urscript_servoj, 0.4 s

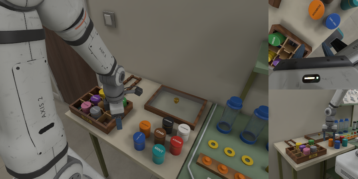R joints -15 8 142 1 30 56, 360 80 99, -1 1 -100, -67 -74 0, 62. Torso joints 524. Base. Camera 53 -271 627, 60 50 -63, 61 -79 -5
servoj([-0.2552, 0.1427, 2.4785, 0.0160, 0.5238, 0.9757])
rq_move(110)
set_torso([0.524])
set_base([0.000, 0.000, 0.0000])

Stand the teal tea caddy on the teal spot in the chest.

servoj([0.0717, 0.1294, 2.4980, -0.0031, 0.5184, 0.6648])
set_base([0.000, 0.000, -0.0003])
